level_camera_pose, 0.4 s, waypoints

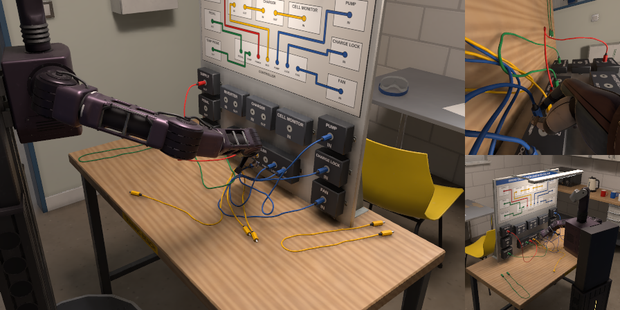R 68 668 1269, 51 77 39, -61 0 80, 3, tips 13 28 104, 14 49 105, 6 38 53, -8 36 47, -18 35 42. Base. Camera 1568, 0 45 89, 100 0 0
R517667567551577539439500580003t500500500i500500500m500500500r500500500l500500500 B500500500

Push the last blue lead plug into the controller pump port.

R517667567551577539440500580000t502510497i501492498m500500501
